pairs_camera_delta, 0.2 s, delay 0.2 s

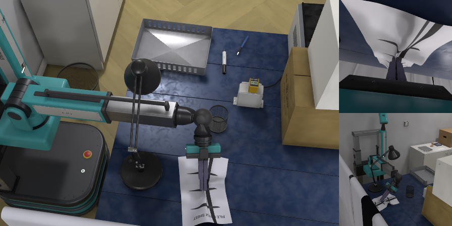R 130 283 1650, 2 99 17, 100 -2 0, 2. Camera 1580, -2 -53 -85

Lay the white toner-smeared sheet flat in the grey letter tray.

position x=-55 y=-78 z=+11 rotation rx=-7.9 ry=-5.9 rz=-4.6 grip=+2
